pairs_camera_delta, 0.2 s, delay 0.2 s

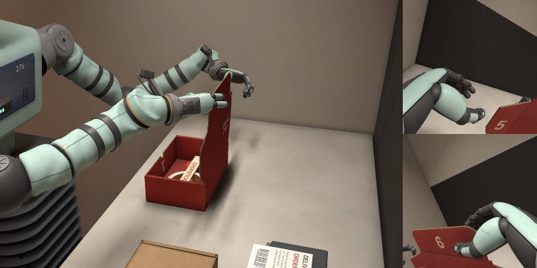R 22 -75 1035, 32 -9 94, 95 -3 -32, 31, tips 13 17 105, 18 61 105, 3 61 105. L 105 -121 1333, -2 72 -69, -100 -1 3, 30, tips 13 -18 104, 18 -61 105, 4 -61 105. Base. Camera 1467, 0 -90 -44

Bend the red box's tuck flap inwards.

R: position x=+0 y=+0 z=+0 rotation rx=+0.1 ry=+0.0 rz=+0.1 grip=-14 thumb thumb_x=+0 thumb_y=+7 thumb_z=+0 index index_x=+0 index_y=-7 index_z=+0 middle middle_x=+0 middle_y=-8 middle_z=+0 | L: position x=+0 y=+0 z=+0 grip=-1 thumb thumb_x=+0 thumb_y=+0 thumb_z=+0 index index_x=+0 index_y=+0 index_z=+0 middle middle_x=+0 middle_y=+1 middle_z=+0 | base forward=+0 left=+0 turn_left=+0.0
